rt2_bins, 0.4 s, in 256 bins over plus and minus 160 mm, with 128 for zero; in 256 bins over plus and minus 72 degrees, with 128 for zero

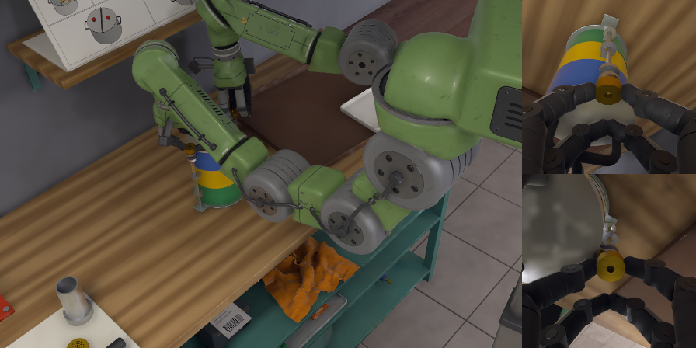R 600 -83 187, -7 -4 -100, 44 -90 0, 18, tips 18 -15 145, 18 19 146, -18 4 145, -18 -5 145. L 627 54 195, 11 -33 -94, 95 32 0, 17, tips 18 16 145, 18 -18 146, -18 -5 145, -18 4 145. Base. Camera -103 784 997, 45 -59 -67, -83 -56 -6

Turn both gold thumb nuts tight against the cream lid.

0 128 128 128 128 128 128 248 128 117 135 128 142 141 128 141 142 128 115 141 127 127 128 128 128 121 249 128 128 128 128 128 128 128 128 128 128 128 128 128 128 128
